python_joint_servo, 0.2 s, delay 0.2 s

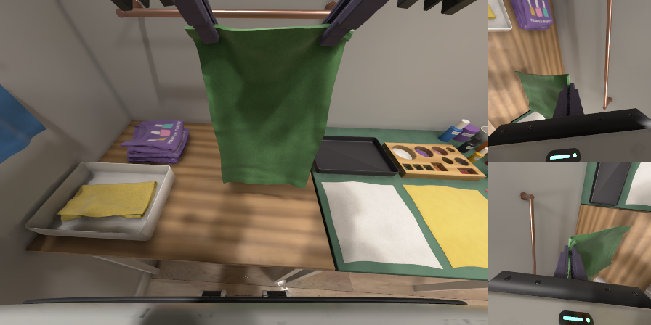R joints 123 40 -69 119 89 -101 -10, 439 -123 1222, 71 9 -69, -70 4 -71, 6. L joints 121 29 -69 113 86 -98 -11, 449 53 1222, 70 -17 -70, 70 -4 71, 3. Torso joints 315. Base. Head 0 50. Camera 147 0 1280, 64 0 -77, 0 -100 0
right.servo_j([2.152, 0.689, -1.197, 2.069, 1.554, -1.763, -0.181])
right.gripper.move(0.006)
left.servo_j([2.117, 0.509, -1.199, 1.966, 1.500, -1.711, -0.199])
left.gripper.move(0.003)
torso.move(0.315)
base.move(0.000, 0.000, 0.000)
head.move(0.001, 0.872)

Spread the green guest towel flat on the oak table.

right.servo_j([2.106, 0.667, -1.242, 2.029, 1.432, -1.710, -0.227])
right.gripper.move(0.008)
left.servo_j([2.069, 0.531, -1.235, 1.943, 1.394, -1.652, -0.266])
left.gripper.move(0.000)
